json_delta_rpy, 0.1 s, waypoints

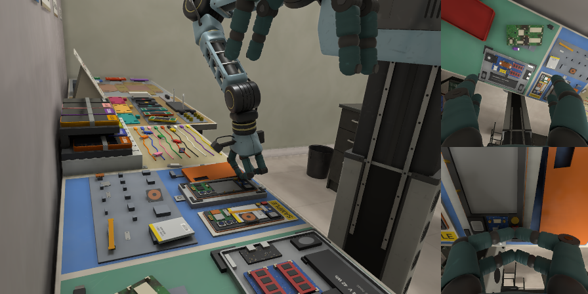R 131 -270 18, -17 6 -98, -32 -95 0, 0, tips 19 -7 109, 19 8 110, -19 6 108, -19 -6 108. L 449 22 350, 0 0 -100, 0 -100 0, 112, tips 19 66 131, 19 -66 131, -19 -66 131, -19 66 131. Base. Camera 726 201 356, -68 -66 -32, -71 70 7

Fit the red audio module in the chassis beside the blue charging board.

{"right": {"position": {"x": -1.4, "y": -0.2, "z": -0.3}, "rotation": {"roll": -0.3, "pitch": -0.4, "yaw": -0.6}, "thumb": {"thumb_x": 0.0, "thumb_y": 3.8, "thumb_z": -2.9}, "index": {"index_x": 0.0, "index_y": -6.3, "index_z": -5.1}, "middle": {"middle_x": 0.0, "middle_y": -4.6, "middle_z": -2.9}, "ring": {"ring_x": 0.0, "ring_y": 4.7, "ring_z": -3.1}}, "left": {"position": {"x": 0.1, "y": -0.2, "z": 0.0}, "rotation": {"roll": 0.0, "pitch": -0.1, "yaw": 0.0}}, "base": {"forward": 0.6, "left": 0.1, "turn_left": 0.0}}
